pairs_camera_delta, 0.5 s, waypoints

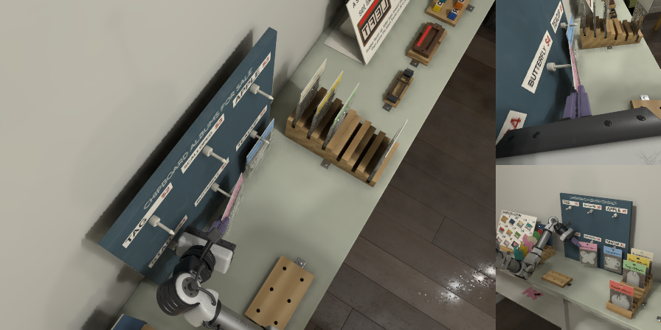R -56 128 1016, 31 -49 82, 93 35 -15, 1. Base. Camera 1162, 0 -37 -93

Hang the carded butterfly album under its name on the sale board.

position x=-16 y=-10 z=+7 rotation rx=+0.2 ry=-2.4 rz=-6.0 grip=-1 | base forward=+0 left=+0 turn_left=+0.0
